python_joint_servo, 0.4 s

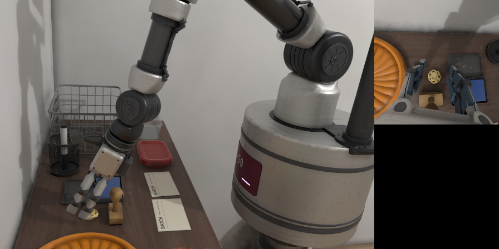R joints -7 52 114 43 -13 157, 552 26 45, 42 -10 -90, -24 -97 0, 62. Torso joints 114. Camera 525 728 509, -25 -90 -36, -97 23 10
arm.servo_j([-0.125, 0.912, 1.982, 0.748, -0.229, 2.745])
arm.gripper.move(0.062)
torso.move(0.114)

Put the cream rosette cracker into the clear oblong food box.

arm.servo_j([-0.125, 0.940, 1.973, 0.697, -0.243, 2.797])
arm.gripper.move(0.052)
